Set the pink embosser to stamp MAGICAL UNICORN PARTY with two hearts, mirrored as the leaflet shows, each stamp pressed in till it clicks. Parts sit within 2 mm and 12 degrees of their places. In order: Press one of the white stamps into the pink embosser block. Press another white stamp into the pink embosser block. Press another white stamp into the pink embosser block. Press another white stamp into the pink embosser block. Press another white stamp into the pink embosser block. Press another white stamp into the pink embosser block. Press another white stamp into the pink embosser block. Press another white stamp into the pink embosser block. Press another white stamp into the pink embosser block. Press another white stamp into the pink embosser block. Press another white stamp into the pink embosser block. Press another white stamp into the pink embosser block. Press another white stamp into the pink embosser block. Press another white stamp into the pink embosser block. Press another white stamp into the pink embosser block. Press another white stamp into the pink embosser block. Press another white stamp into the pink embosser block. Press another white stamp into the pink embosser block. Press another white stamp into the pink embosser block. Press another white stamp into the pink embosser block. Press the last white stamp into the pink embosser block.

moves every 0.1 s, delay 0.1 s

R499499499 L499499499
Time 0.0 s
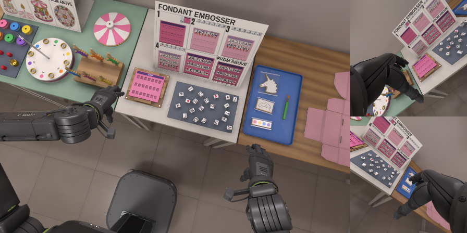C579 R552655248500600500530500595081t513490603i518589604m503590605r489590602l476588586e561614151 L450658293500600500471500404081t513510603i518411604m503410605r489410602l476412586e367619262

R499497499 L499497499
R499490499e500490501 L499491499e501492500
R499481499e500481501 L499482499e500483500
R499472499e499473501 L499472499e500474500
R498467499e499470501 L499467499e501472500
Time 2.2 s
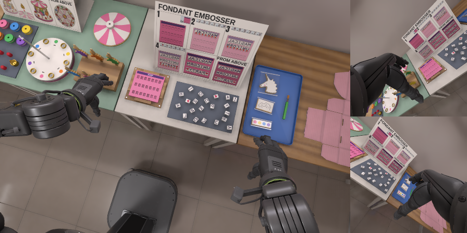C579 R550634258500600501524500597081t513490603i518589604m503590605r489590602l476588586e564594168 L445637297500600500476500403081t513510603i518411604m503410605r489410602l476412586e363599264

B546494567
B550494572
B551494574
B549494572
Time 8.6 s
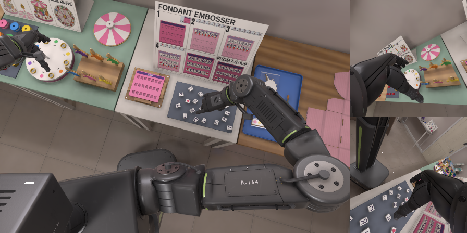C579 R531682295503600502402503483060t513489603i513588604m505537563r492533556l482533550e569602239 L401638329500600500517500401081t513510603i518411604m503410605r489410602l476412586e341599264

hold
hold
hold
hold
hold
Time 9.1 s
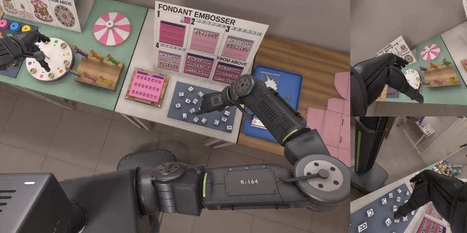C579 R530682294500600500402500483060t513489603i513588604m505537563r492533556l482533550e569602239 L401638329500600500517500401081t513510603i518411604m503410605r489410602l476412586e341599264

hold
R499499498
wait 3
R498505503500494500500t500502501i500498501 L496499498
R497514508500487500500t500507501i500493501 L492499497e496496494
R496528515500476500500t500511501i500488501 L486500497e493493488
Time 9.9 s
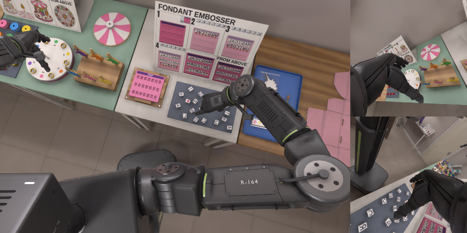C579 R530682294500600500402500481060t513490603i513587604m505537563r492533556l482533550e569602239 L401638329500600500517500401081t513510603i518411604m503410605r489410602l476412586e341599264

R495538521500469500500t500512501i500488500 L480500496e491490483
R495540521500470500500i500489500 L476500495e489491480
R496534517501475500500i500489500 L474499494e488491478
R496523510501484499500t500504498i500488500e496542518 L472499494e489493478
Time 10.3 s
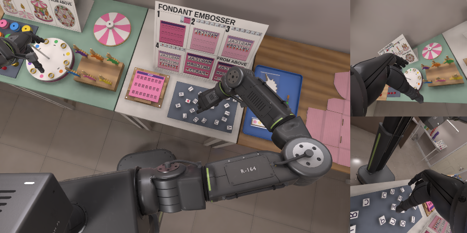C579 R529693300499600499412499453040t513503606i513573605m505537563r492533556l482533550e572621250 L395638328500600500517500401081t513510603i518411604m503410605r489410602l476412586e338597259

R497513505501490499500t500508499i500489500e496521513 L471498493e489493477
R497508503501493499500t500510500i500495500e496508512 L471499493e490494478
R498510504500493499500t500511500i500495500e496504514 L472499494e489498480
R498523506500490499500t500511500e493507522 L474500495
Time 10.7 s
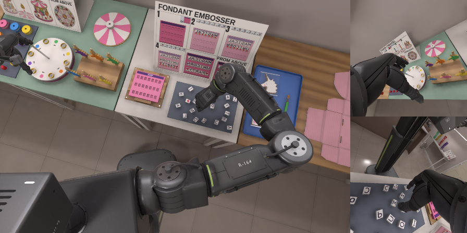C579 R528700303499600500420499440026t513510604i513561606m505537562r492533556l482533550e571632255 L386638326500600500517500401081t513510603i518411604m503410605r489410602l476412586e334594252

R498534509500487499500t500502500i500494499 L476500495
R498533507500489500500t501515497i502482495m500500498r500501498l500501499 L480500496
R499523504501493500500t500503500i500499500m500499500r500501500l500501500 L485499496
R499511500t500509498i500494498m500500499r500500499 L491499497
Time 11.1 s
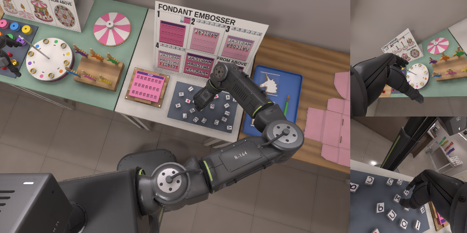C579 R527710306500600499429499430008t513522604i514549603m505537562r492534555l482533549e567635264 L378638325500600500517500401081t513510603i518411604m503410605r489410602l476412586e329596245

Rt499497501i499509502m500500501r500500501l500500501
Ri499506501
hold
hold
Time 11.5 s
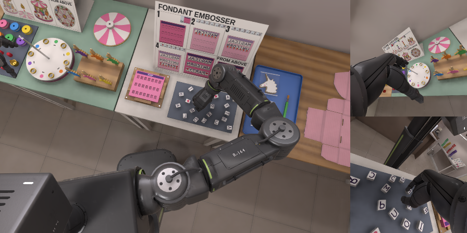C579 R527712306500600500430500429010t513523604i513554605m505537562r492534555l482533550e567636264 L376638325500600500517500401081t513510603i518411604m503410605r489410602l476412586e329596245

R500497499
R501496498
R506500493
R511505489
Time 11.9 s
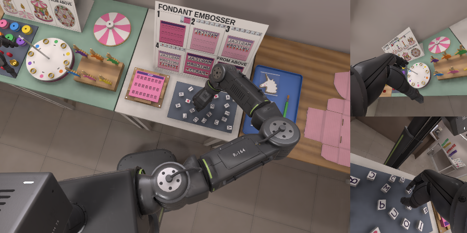C579 R527711306500600500430500429013t512522604i513557605m505537562r492534556l482533550e567636264 L376638325500600500517500401081t513510603i518411604m503410605r489410602l476412586e329596245

R511508490
R507507493
R502504497499500499500
hold
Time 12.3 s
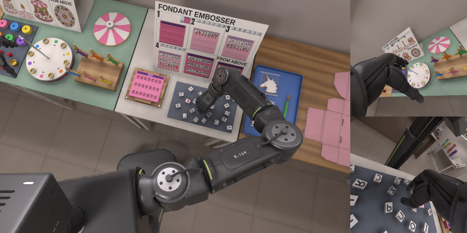C579 R530713304500600500430500429013t512521604i513557605m505537562r492534556l482533550e568635262 L376638325500600500517500401081t513510603i518411604m503410605r489410602l476412586e329596245

hold
hold
hold
R501497498
R503496497501501500500
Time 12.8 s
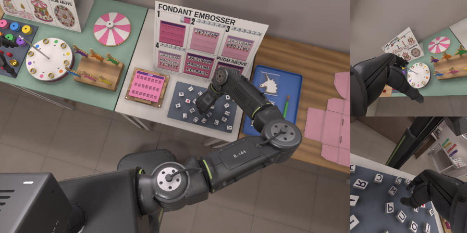C579 R531714303501600499430500429013t512521604i513557605m505537562r492534556l482533550e568635262 L376638325500600500517500401081t513510603i518411604m503410605r489410602l476412586e329596245

R511496490501503500500
R518498484501505501500
R517501484501505501500
R510503489
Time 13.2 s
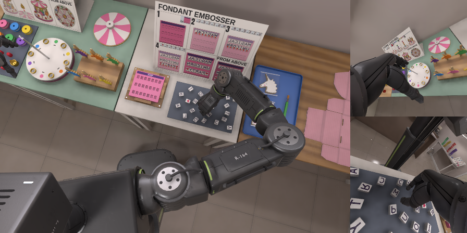C579 R533713301500600500428500431013t512521604i513557605m505537562r492534556l482533550e570634259 L376638325500600500517500401081t513510603i518411604m503410605r489410602l476412586e329596245

R503503495
hold
hold
hold
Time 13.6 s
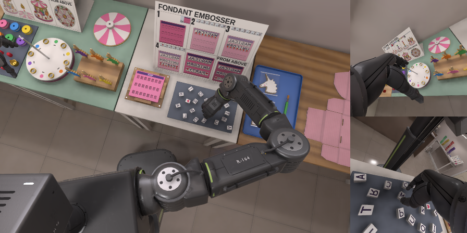C579 R536714299499600501426500433013t512521604i513557605m505537562r492534556l482533550e571633256 L376638325500600500517500401081t513510603i518411604m503410605r489410602l476412586e329596245

hold
R500504499499500499500
R499509500
R499512500
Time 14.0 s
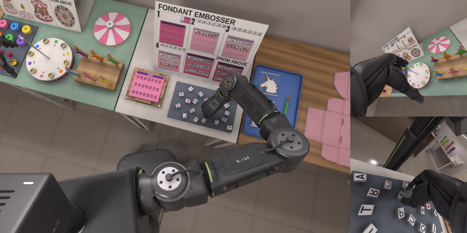C579 R536715299500600500426500433013t512521604i513557605m505537562r492534556l482533550e570633257 L376638325500600500517500401081t513510603i518411604m503410605r489410602l476412586e329596245

R499511500
R500508499
R500505499
hold
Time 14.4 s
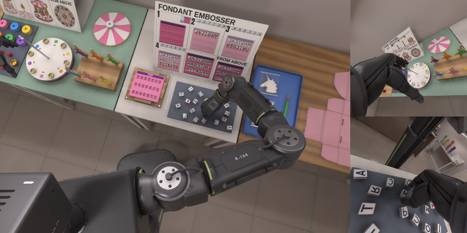C579 R536718299500600500426500433013t512521604i513557605m505537562r492534556l482533550e570635258 L376638325500600500517500401081t513510603i518411604m503410605r489410602l476412586e329596245

hold
hold
Rt500504500i500498500
Rt500506500i500496500
Ri500496500
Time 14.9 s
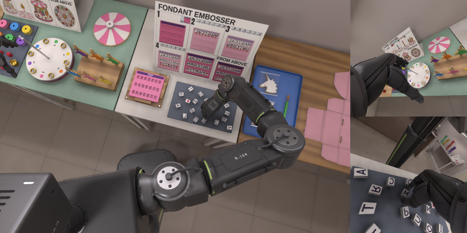C579 R536719299500600500426500433010t513524605i513556605m505537562r492534556l482533550e570635259 L376638325500600500517500401081t513510603i518411604m503410605r489410602l476412586e329596245

Rt500503500i500495500
Rt501504499i501496499
Rt501509497i502491497m500500498r500500498l501500498
Rt501514495i502487495m500500497
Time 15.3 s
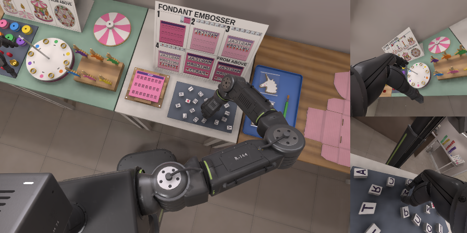C579 R536719299500600500426500433008t513525605i513554606m505537562r492534556l482533550e570635259 L376638325500600500517500401081t513510603i518411604m503410605r489410602l476412586e329596245

R499497499r500500497
R499492499t501514496m500500497l501500498
R498484500500502500500m500500497r500500498
R495476502500506500500r500500498l500500498
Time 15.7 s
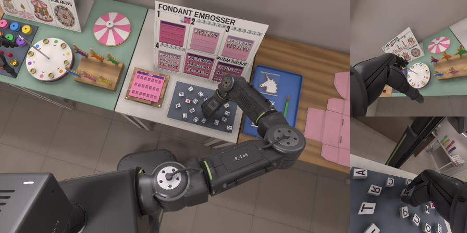C579 R536718299500600500426500433007t513526604i513553605m505537559r492534553l483533548e570635258 L376638325500600500517500401081t513510603i518411604m503410605r489410602l476412586e329596245

R485472509500519500500
R474472516500533500500m500500497r500500498l500500498
R466476522500544500500
R462482524500549500500r500500498l500500498
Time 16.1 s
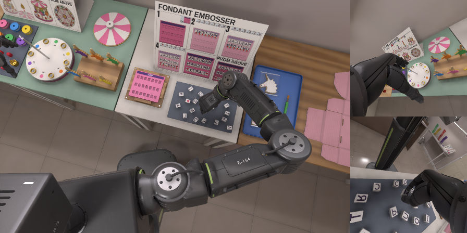C579 R531709303501600500412501452007t513526604i513554605m506537556r492534551l482533546e571632255 L376638325500600500517500401081t513510603i518411604m503410605r489410602l476412586e329596245

R462487525500550501500m500500498r500500498
R463491524501549501500
R465493523501546501500
R468494520501541501500m500501499r500501499l500501499
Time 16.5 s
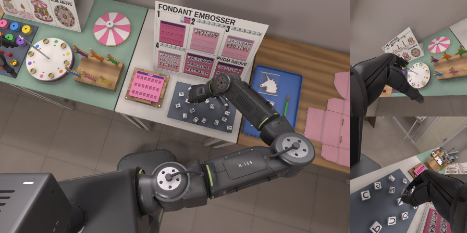C579 R519705311502600499400502506007t513526604i513554605m506537553r492534549l482533544e572630253 L376638325500600500517500401081t513510603i518411604m503410605r489410602l476412586e329596245

R472495517501536501500
R475497515501531501500
R478498513501528501500
R480499512502525501500r500501499l500501499
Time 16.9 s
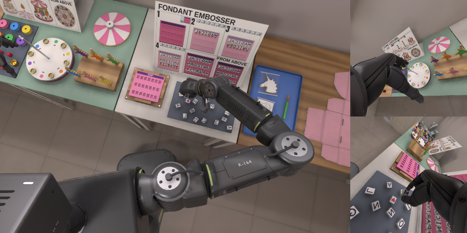C579 R510704317501600498411502545007t513526604i513554605m506538553r492535548l482534543e571631254 L376638325500600500517500401081t513510603i518411604m503410605r489410602l476412586e329596245

R481499511501524500500
R482499511501523500500
R481499511501523500500
R481499511501524500500
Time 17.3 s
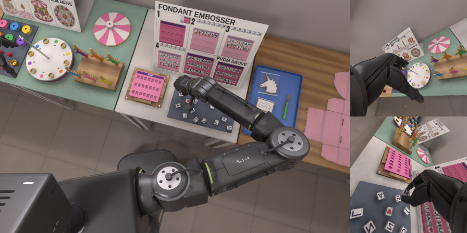C579 R504704321501600499426502568007t513526604i513554605m506538553r492535547l482535542e570633257 L376638325500600500517500401081t513510603i518411604m503410605r489410602l476412586e329596245

R480500512501526500500e492508522
R478500514501529500500e488512527
R475501517501534500500e483517534
R471502520501538500500e476524541
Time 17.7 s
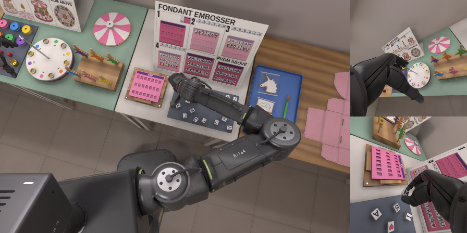C579 R497704325501600499450501586007t513526604i513554605m506538553r492535547l482535542e568636263 L376638325500600500517500401081t513510603i518411604m503410605r489410602l476412586e329597245

R467504522501543500500e465529550
R465506524501546500500e456532554
R467509521501543500500e452529551
R471511517501537500500e453511549
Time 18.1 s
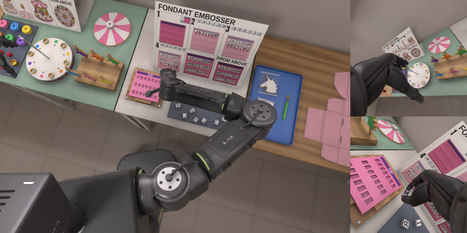C579 R486706333500600499495501600007t513526604i513554605m506538553r492535547l482535542e558644278 L376638325500600500517500401081t513510603i518411604m503410605r489410602l476412586e329597245

R480513511501526499500e463499538
R489513506501516499500e474495526 L500499498
R496512502e485496514
R499509500e492496508
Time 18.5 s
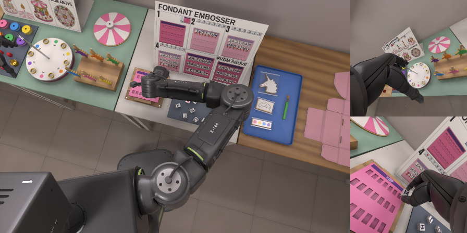C579 R480711337500600500525500597007t513526604i513554605m506538553r492535547l482535542e544646292 L376638325500600500517500401081t513510603i518411604m503410605r489410602l476412586e329597245

hold
hold
hold
hold
hold
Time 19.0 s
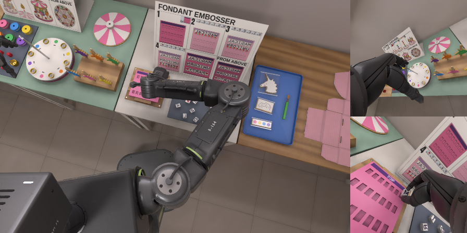C579 R480712337500600500525500597007t513526604i513554605m506538553r492535547l482535542e543645293 L376638325500600500517500401081t513510603i518411604m503410605r489410602l476412586e329597245

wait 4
R501500499
hold
hold
R501502499500501500500
R501504499500502500500e497498503
R501507499e496497504
R501507499e496497504
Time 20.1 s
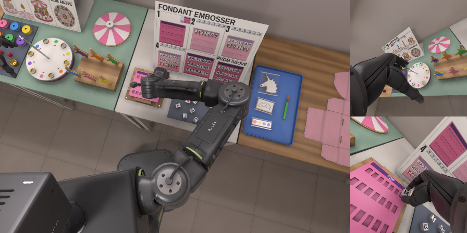C579 R480713337500600500526500596007t513526604i513554605m506538553r492535547l482535542e543646293 L376638325500600500517500401081t513510603i518411604m503410605r489410602l476412586e329597245

R501508499e497499503
R501507499
R500505499
R500504499
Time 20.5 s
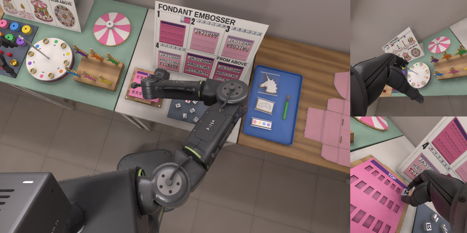C579 R480716337500600500527500596007t513526604i513554605m506538553r492535547l482535542e542645294 L376638325500600500517500401081t513510603i518411604m503410605r489410602l476412586e329597245

R500503499
hold
hold
R501501499t501510497i502491497
R501500499t500503499i500497499
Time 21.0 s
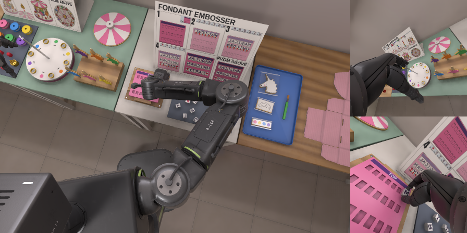C579 R480716337500600500527500596008t513526604i513554605m506538553r492535547l482535542e542645294 L376638325500600500517500401081t513510603i518411604m503410605r489410602l476412586e329597245

Rt500499500i500501500
R501498499t500499500i500501500
R501496499t500498500i500502500
R501492498500499500500e501490502
R503486495500491499500e507482499
R506482491500482498500t500498500i500499500m500500501r500500501l500500501e516478492
